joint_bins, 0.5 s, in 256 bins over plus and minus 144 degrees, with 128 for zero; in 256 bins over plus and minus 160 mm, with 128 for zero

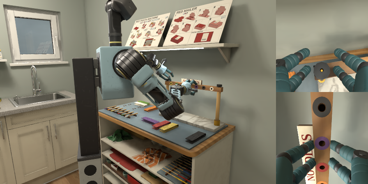R joints 41 -4 -65 74 -47 -34 -101, 601 184 1146, 87 50 1, 1 0 -100, 21, tips 19 -18 131, 19 19 131, -19 19 131, -19 -18 130. L joints -26 87 27 127 47 -64 151, 518 405 1189, 73 21 -65, 28 -96 0, 42, tips 19 29 131, 19 -29 131, -19 -29 131, -19 29 131. Torso joints 842. Base. Camera -85 -911 1368, 25 95 -20, 96 -26 -2

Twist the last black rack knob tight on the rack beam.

128 128 128 128 128 128 128 14 128 128 128 128 128 128 128 128 128 128 128 128 128 128 128 128 128 128 128 66 128 124 128 128 134 127 128 134 127 128 123 128 128 128 128 128
